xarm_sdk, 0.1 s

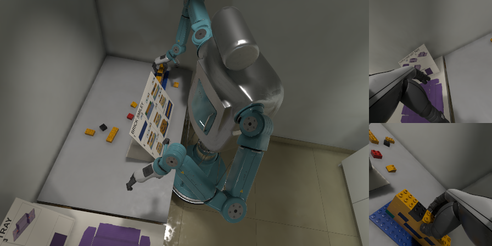R 159 -527 100, 1 -1 -100, 90 -44 1, 26, tips 15 25 124, 20 65 125, 4 66 124. L 463 234 314, -1 0 -100, -100 0 1, 96, tips 15 12 123, 21 -106 124, 4 -106 125. Base. Camera 525 556 1232, -28 -48 -83, -93 35 11
right.set_servo_cartesian([158.9, -526.9, 99.8, 179.2, 0.0, 63.8])
right.set_gripper_position(227)
right.move_thumb(15.3, 24.9, 124.0)
right.move_index(20.3, 65.5, 125.0)
right.move_middle(3.8, 65.6, 124.4)
left.set_servo_cartesian([463.4, 234.3, 313.7, 179.7, -0.1, -90.0])
left.set_gripper_position(850)
left.move_thumb(15.2, 12.0, 123.1)
left.move_index(21.2, -105.7, 124.2)
left.move_middle(4.1, -106.2, 125.3)
base.move(0.0, 0.0, 0.0)

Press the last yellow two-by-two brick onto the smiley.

right.set_servo_cartesian([156.9, -526.6, 92.7, 179.5, -0.1, 63.8])
right.set_gripper_position(96)
right.move_thumb(17.7, 48.3, 117.0)
right.move_index(20.0, 50.2, 120.2)
right.move_middle(4.1, 58.9, 122.5)
left.set_servo_cartesian([463.2, 232.9, 314.7, 179.7, -0.1, -90.0])
base.move(-0.1, 0.0, 0.0)
